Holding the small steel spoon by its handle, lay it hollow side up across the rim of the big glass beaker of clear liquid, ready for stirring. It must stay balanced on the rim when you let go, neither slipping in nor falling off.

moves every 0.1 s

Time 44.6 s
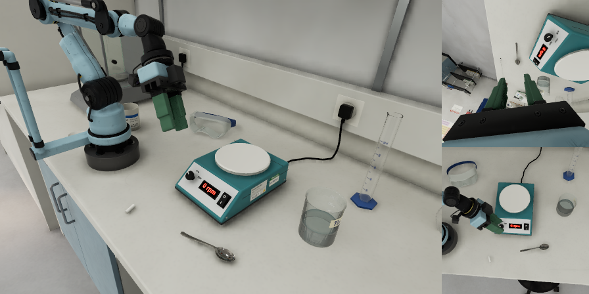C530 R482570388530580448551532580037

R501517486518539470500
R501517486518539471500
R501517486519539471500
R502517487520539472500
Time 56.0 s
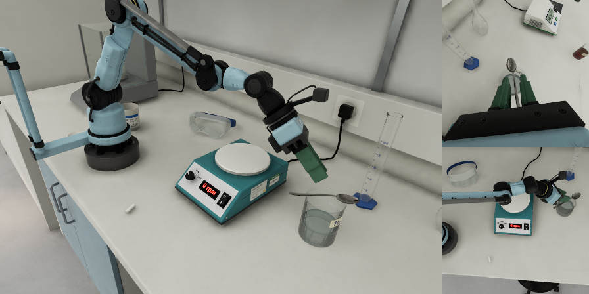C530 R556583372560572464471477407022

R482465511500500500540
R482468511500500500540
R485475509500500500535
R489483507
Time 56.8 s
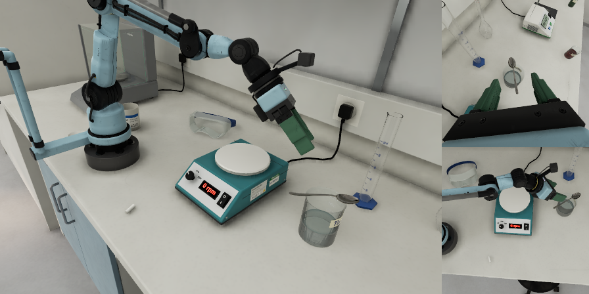C530 R549570377560572464471477407065

hold
hold
hold
hold
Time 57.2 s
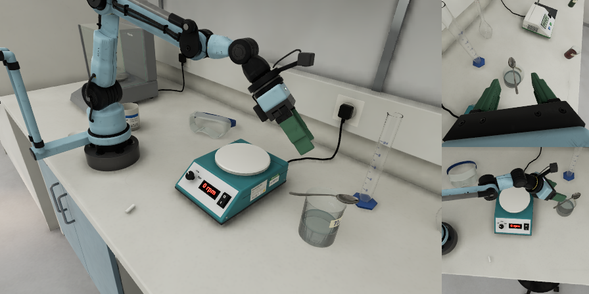C530 R549570377560572464471477407065

hold
hold
hold
hold
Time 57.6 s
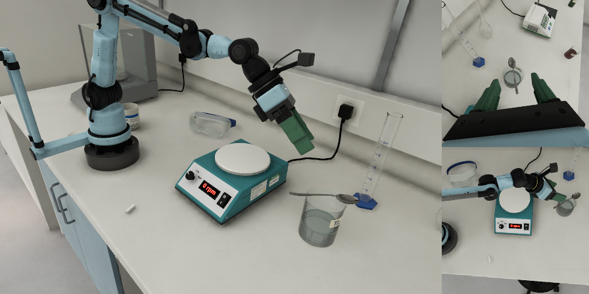C530 R549570377560572464471477407065

done
